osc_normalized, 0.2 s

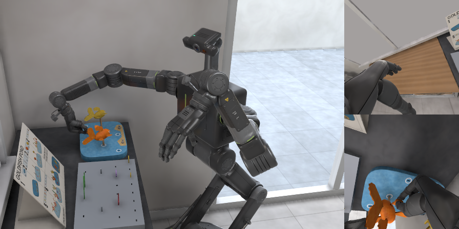R 391 -463 112, -73 52 -45, 21 -45 -87, 0, tips 15 37 124, 17 51 125, 7 45 62, -10 43 56, -22 42 51. L 455 379 482, 0 0 -100, -100 0 0, 96, tips 15 12 123, 21 -106 124, 4 -106 125, -13 -107 122, -28 -104 102. Base. Camera 1043 1140 1089, -53 -72 -46, -81 58 3

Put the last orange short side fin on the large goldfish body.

[-0.019, 0.016, -0.010, 0.000, 0.000, 0.000, 0.99, 0.000, 0.000, 0.000, 0.000, 0.000, 0.000, 0.000, 0.000, 0.000, 0.000, 0.000, 0.000, 0.000, 0.000, 0.000, 0.000, 0.000, 0.000, 0.000, 0.000, 0.000, -1.00, 0.000, 0.000, 0.000, 0.000, 0.000, 0.000, 0.000, 0.000, 0.000, 0.000, 0.000, 0.000, 0.000, 0.000, 0.000, 0.000, 0.000, 0.000]
